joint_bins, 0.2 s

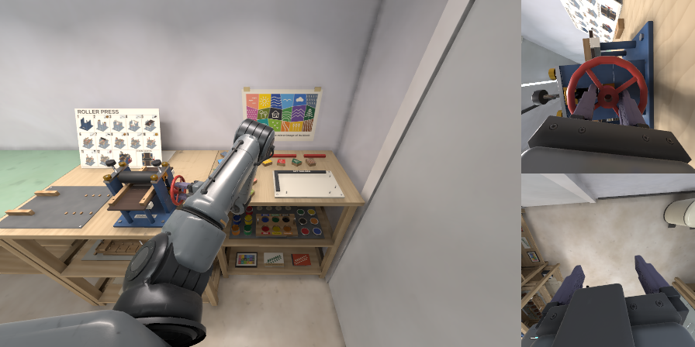R joints -18 139 35 110 -79 45 138, 420 -330 260, 0 0 -100, 0 -100 0, 94. L joints -55 128 -45 114 -70 1 -12, -109 698 90, -91 42 -8, -3 -25 -97, 41. Torso joints 558. Base. Head 83 36. Camera 170 87 602, 10 80 -59, 99 -12 0

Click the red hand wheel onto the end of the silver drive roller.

128 128 128 128 128 128 128 255 127 129 132 128 125 130 128 86 128 128 128 128 128 128
